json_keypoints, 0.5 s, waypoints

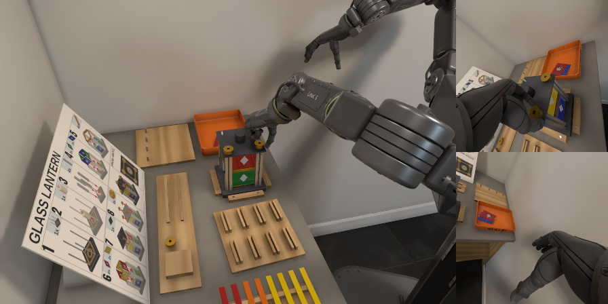R 400 -309 251, 0 0 -100, 95 -32 0, 81, tips 13 -10 103, 18 89 104, 3 90 105, -11 90 102, -24 88 86. L 535 12 166, 0 0 -100, -96 29 0, 17, tips 13 -18 105, 13 -59 105, 5 -36 60, -9 -34 52, -18 -33 47. Base. Camera 450 691 695, 19 -75 -64, -97 -23 -1
{"right": {"points": [399.9, -309.3, 370.6, 352.3, -292.5, 250.7, 447.5, -324.8, 250.5], "thumb": [12.6, -10.4, 103.3], "index": [17.7, 89.0, 104.3], "middle": [3.3, 89.6, 105.3], "ring": [-10.5, 89.9, 102.2], "little": [-23.7, 87.8, 85.8]}, "left": {"points": [534.9, 12.1, 286.1, 517.1, 17.1, 166.1, 552.0, 6.5, 166.1], "thumb": [12.9, -18.5, 104.8], "index": [12.8, -59.3, 105.0], "middle": [5.4, -36.1, 60.0], "ring": [-8.7, -34.1, 52.4], "little": [-18.3, -32.8, 46.6]}, "base": [0.0, 0.0, 0.000]}

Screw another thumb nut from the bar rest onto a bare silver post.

{"right": {"points": [399.6, -308.2, 371.0, 352.0, -291.5, 251.0, 447.3, -323.8, 250.9]}, "left": {"points": [523.0, 24.6, 286.4, 505.4, 29.5, 166.5, 539.8, 19.1, 166.4], "thumb": [12.9, -19.2, 104.8], "index": [12.7, -59.5, 105.0], "middle": [5.5, -36.1, 62.6], "ring": [-8.7, -33.6, 55.4], "little": [-17.7, -32.2, 48.5]}}
